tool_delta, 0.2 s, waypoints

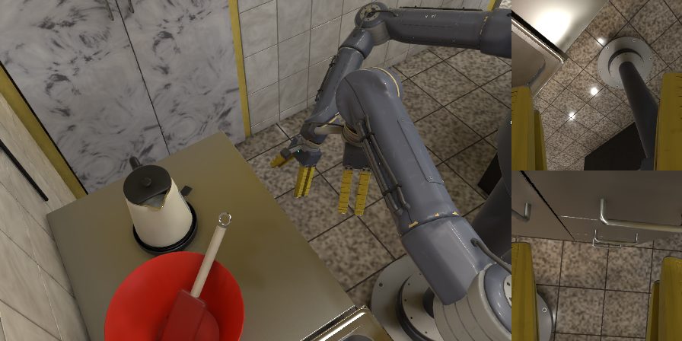R 30 1158 810, -44 86 -26, -51 0 86, 110. L 147 732 502, 0 100 0, 18 0 98, 110. Camera 1343, -5 80 59, 100 6 0

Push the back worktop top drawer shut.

done
